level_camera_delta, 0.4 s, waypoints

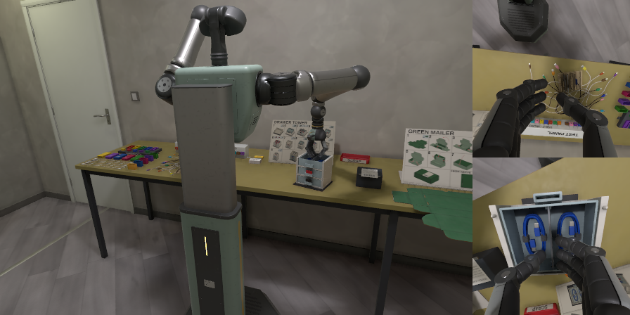R 409 502 1459, 1 100 0, -79 1 61, 16, tips 0 -18 145, 23 15 147, 0 16 146, -23 15 146. L -256 324 1577, -1 100 1, -94 -1 34, 15, tips 0 17 144, 23 -15 146, 0 -16 146, -23 -15 146. Base. Camera 659, -1 32 95, 100 4 0

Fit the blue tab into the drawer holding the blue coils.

R470459465500500500501t500499500i500500500m500500500r500501500 L500500500500500500501t500500500i500500500m500500500r500499500 B500500500
